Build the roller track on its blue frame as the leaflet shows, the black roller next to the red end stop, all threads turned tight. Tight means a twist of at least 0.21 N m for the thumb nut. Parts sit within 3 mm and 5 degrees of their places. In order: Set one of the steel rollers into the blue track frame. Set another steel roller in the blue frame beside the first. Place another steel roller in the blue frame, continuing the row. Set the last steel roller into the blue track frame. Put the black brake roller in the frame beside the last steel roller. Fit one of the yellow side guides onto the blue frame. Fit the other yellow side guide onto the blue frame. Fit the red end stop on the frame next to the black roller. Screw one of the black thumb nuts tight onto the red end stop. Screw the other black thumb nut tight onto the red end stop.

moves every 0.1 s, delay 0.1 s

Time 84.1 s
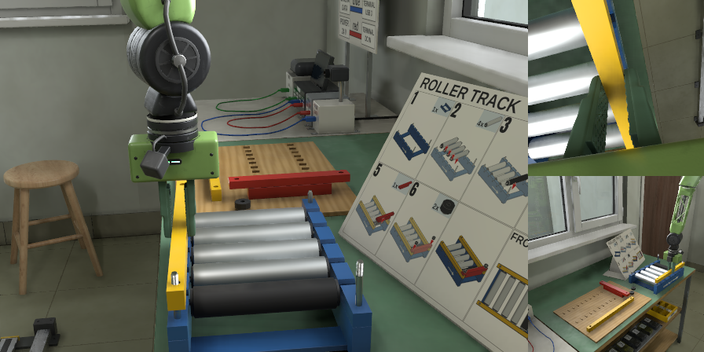C519 R471587439500600500400500490018e448410431

R500511500
R500506500
R500502500500500500511
hold
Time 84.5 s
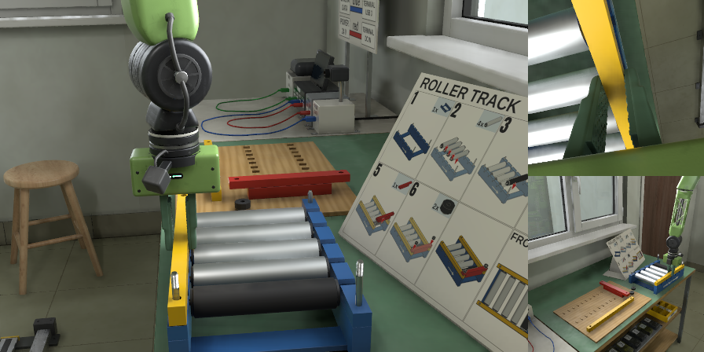C519 R471590439500600500400500490020e451413431

R500501500
hold
hold
hold
R500488500
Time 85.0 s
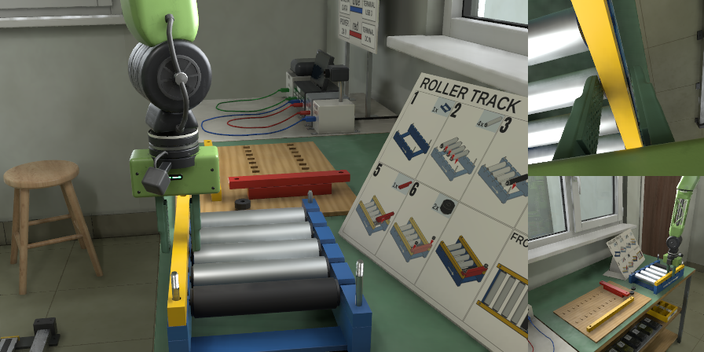C519 R471590439500600500400500490030e451413432

R500476503
R499467515
R500467529
R500474542
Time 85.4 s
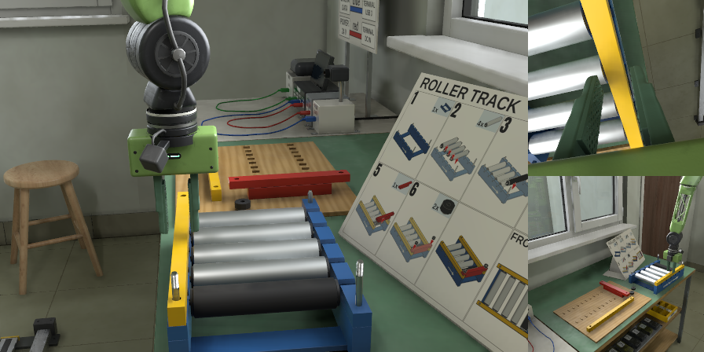C519 R471580443500600500400500490030e441404432

R500482549500500500509
R500491553
R499494554
R499497554501499500500
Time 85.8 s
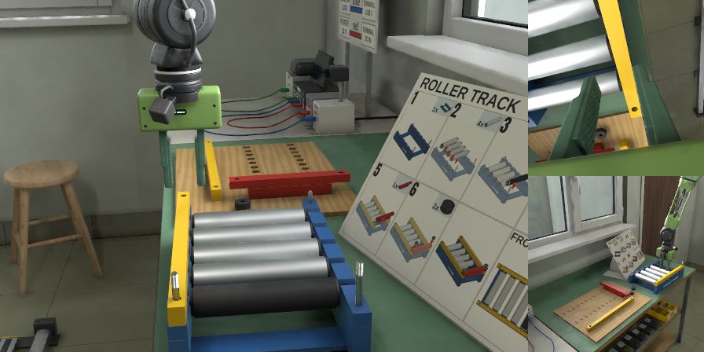C519 R471572464500600499400500490039e432402445

R500499555
R500499554
R500499554
R500500554
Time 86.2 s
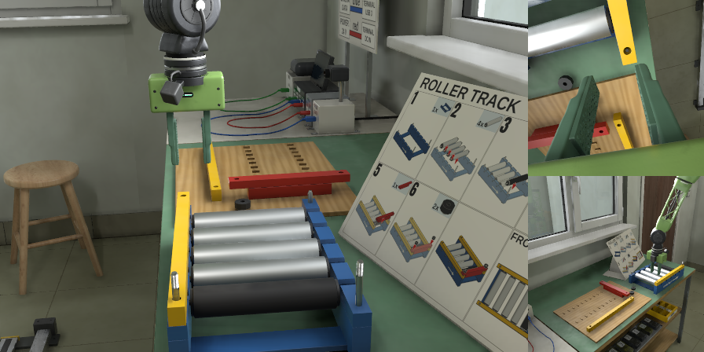C519 R471572487500600500401500489039e428406458

R500501555500499500500
R500500555
R500500554
R500500554
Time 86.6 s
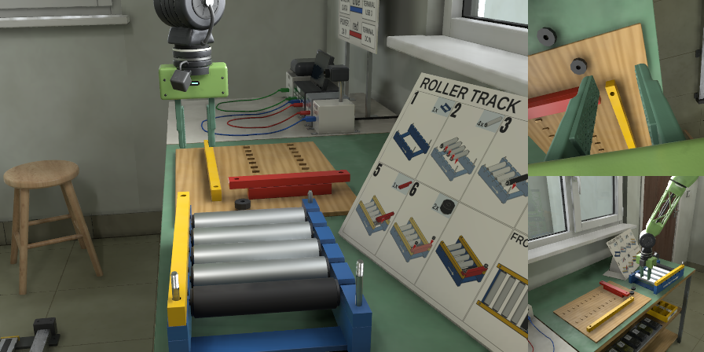C519 R471572511500600499401500489039e425412471

R500501554
R499500554
R500501554501499500500
R500502555
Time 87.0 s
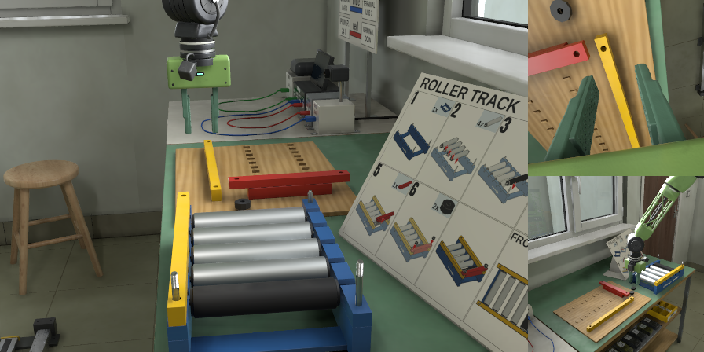C519 R471572534500600499401500488039e422419483

R500504554
R500505554
R500508552
R500514544
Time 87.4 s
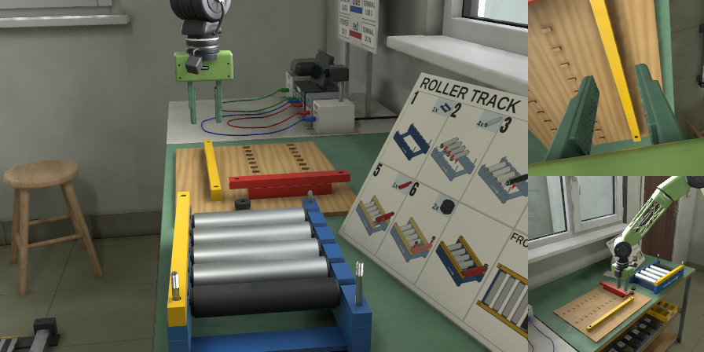C519 R471573557500600500401500488039e420430495

R499519533
R500519517
R500516506
R500509500
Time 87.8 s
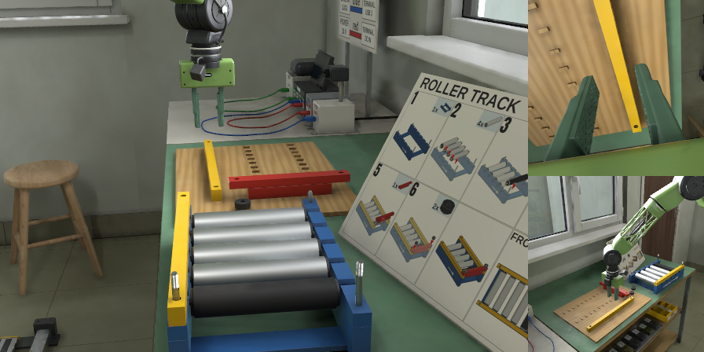C519 R471581568500600500401500488039e421438502

hold
hold
hold
R501510500500499500500
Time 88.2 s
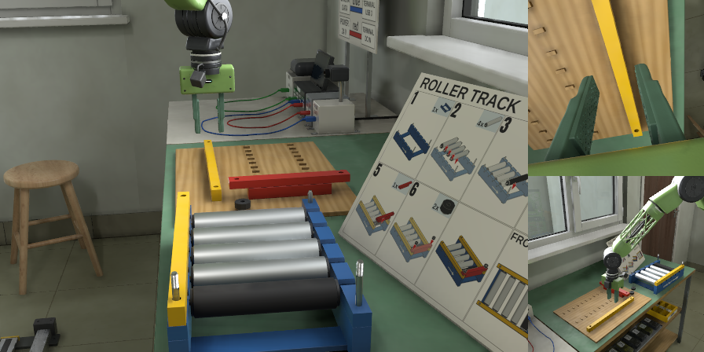C519 R471582568500600500401500488039e421438502

R500520501
R500529501
R500531500
R501531500
